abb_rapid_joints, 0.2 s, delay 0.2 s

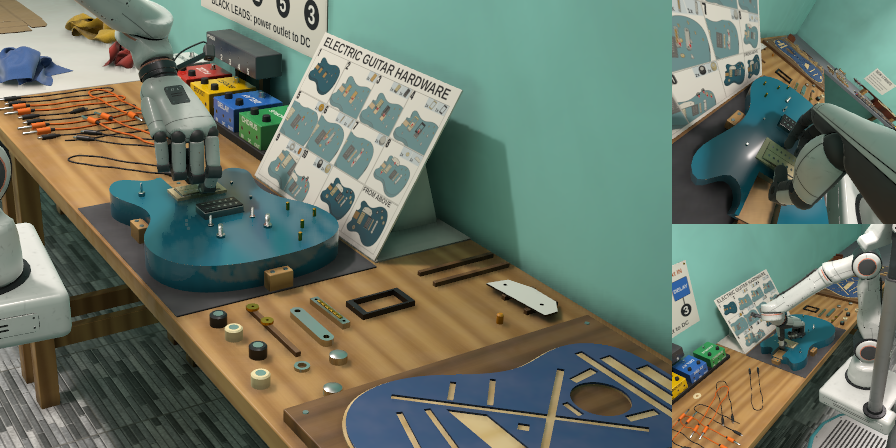R joints -30 0 126 -63 89 105, 439 56 854, 1 -4 -100, 11 -99 4, 20, tips 24 38 154, 24 96 157, 8 62 105, -14 57 94, -30 55 84. Torso joints 381. Base. Camera -66 -1515 1520, 40 82 -41, 90 -43 2
MoveAbsJ [-29.7,0.2,126.5,-63.0,89.0,104.5], vmax, fine, tool0;
g_MoveTo 19.8;
Set_thumb [23.7,38.0,154.3];
Set_index [23.9,95.8,156.5];
Set_middle [8.3,62.2,104.8];
Set_ring [-13.8,56.8,93.8];
Set_little [-30.2,55.2,84.3];
Set_torso [380.6];
Set_base [0.0,0.0,0.0];

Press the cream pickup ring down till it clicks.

g_MoveTo 12.7;
Set_thumb [24.3,40.5,153.3];
Set_index [24.6,91.4,155.2];
Set_middle [8.5,62.2,104.3];
Set_ring [-13.9,57.3,92.3];
Set_little [-30.1,55.5,83.9];
Set_base [0.2,0.0,0.0];
